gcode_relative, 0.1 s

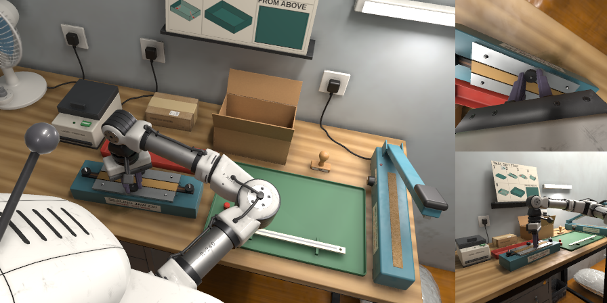R 626 157 83, 0 -1 -100, -67 74 0, 23. Base. Camera 58 -219 945, 66 14 -74, 26 -97 5

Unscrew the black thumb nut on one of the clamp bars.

G91 G1 X0.0 Y0.0 Z0.0 A0.1 B0.0 C11.9 S13.2
